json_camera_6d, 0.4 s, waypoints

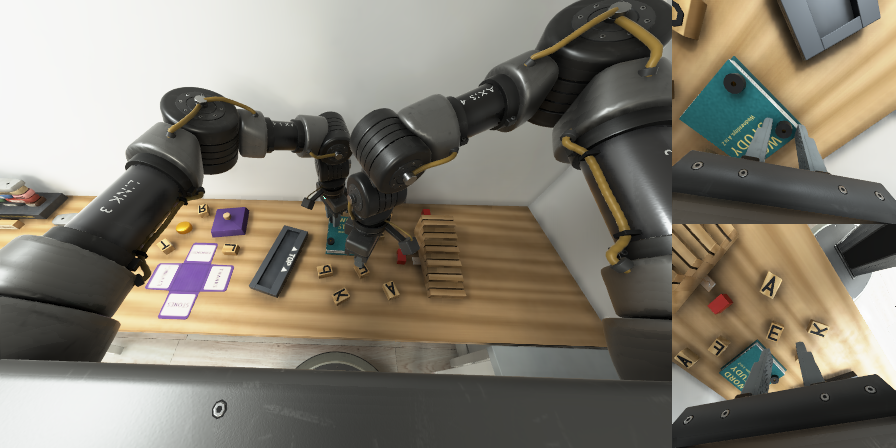R 64 73 521, 0 60 80, -49 70 -53, 34. L -10 -17 705, 0 60 80, -50 -69 52, 33. Base. Camera 1390, 0 -60 -80
{"right": {"position": [0.064, 0.073, 0.521], "rotation": [0.874, 0.386, -0.294, -0.485, 0.697, -0.527], "gripper": 0.034}, "left": {"position": [-0.010, -0.017, 0.705], "rotation": [-0.864, 0.404, -0.302, -0.504, -0.688, 0.522], "gripper": 0.033}, "base": [0.000, 0.000, 0.000]}

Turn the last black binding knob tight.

{"right": {"position": [0.063, 0.073, 0.521], "rotation": [0.874, 0.386, -0.295, -0.485, 0.697, -0.528], "gripper": 0.034}, "left": {"position": [-0.010, -0.017, 0.706], "rotation": [-0.831, 0.445, -0.333, -0.556, -0.662, 0.503], "gripper": 0.011}, "base": [0.000, 0.000, 0.000]}
